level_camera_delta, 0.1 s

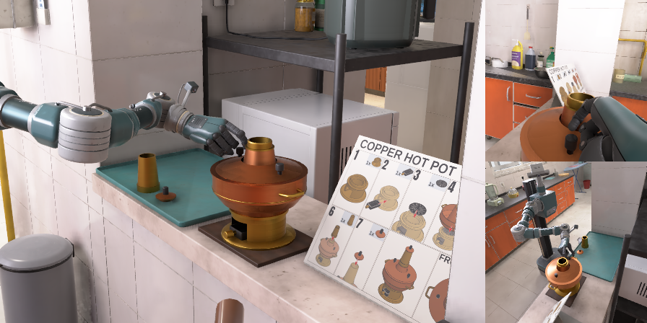R -5 435 1421, 69 71 9, 53 -42 -74, 35, tips 15 13 112, 15 80 114, 6 45 63, -10 43 56, -22 42 51. Base. Camera 629, 0 31 95, 100 0 0

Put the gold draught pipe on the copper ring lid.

R499472501500500500501t500500500i500502500m500498507r500498504l501498503
